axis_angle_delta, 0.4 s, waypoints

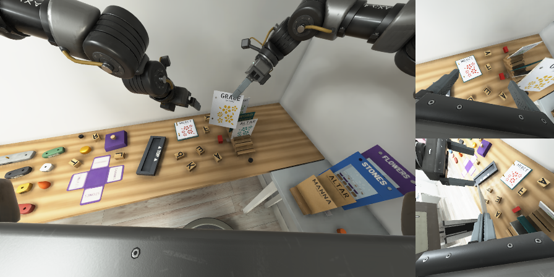R 547 -86 1104, -31 61 -73, 87 -12 -48, 2. L 533 105 1068, 56 -21 -80, -31 -95 4, 110. Base. Camera 125 2 1401, 60 2 -80, 3 -100 0

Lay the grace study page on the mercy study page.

right position: 2.3 5.2 -0.9; rotation: 0.07 0.77 -0.63 17.0; gripper: 0.0
left position: -1.4 -4.1 1.2; rotation: -0.06 -0.72 -0.69 10.1
base: 0.0 0.0 0.0
